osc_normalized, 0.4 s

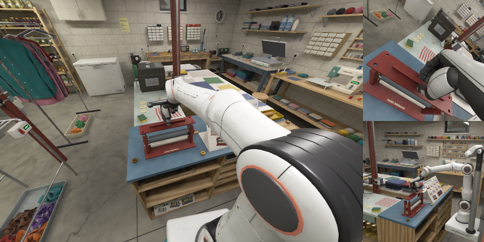R 603 135 224, 2 0 -100, 98 19 2, 12, tips 21 49 176, 33 82 178, 8 82 178, -14 61 80, -31 59 72. Base. Camera 27 143 676, 77 -13 -62, -16 -99 0

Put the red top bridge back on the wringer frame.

[-0.003, 0.005, -0.024, 0.000, 0.000, 0.000, 1.00, -0.008, 0.002, 0.005, 0.000, 0.000, 0.000, 0.000, 0.000, 0.000, 0.000, 0.000, 0.000, 0.000, 0.000, 0.000, 0.000, 0.000, 0.000]
